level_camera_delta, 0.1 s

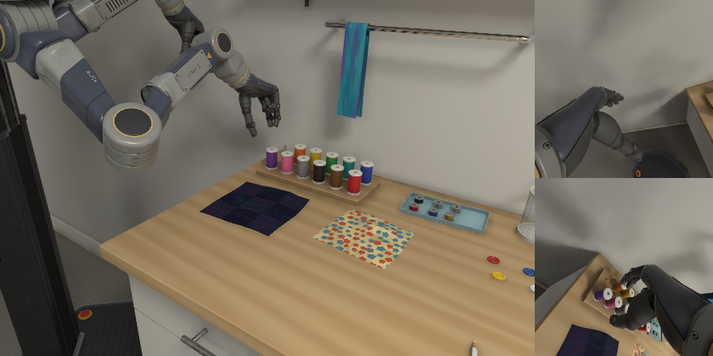R -8 330 984, 25 96 -14, 59 -3 81, 64, tips 15 7 125, 24 86 126, 6 86 126, -10 41 61, -22 40 55. L -192 194 1136, 5 100 -6, -32 -4 -95, 96, tips 15 12 123, 21 -106 124, 4 -106 125, -13 -107 122, -28 -104 102. Camera 1364, 0 43 90, 100 0 0

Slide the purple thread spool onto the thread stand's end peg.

R468477474500500500502t500499500i500500500m500501500r500499504l501499504 L500500499
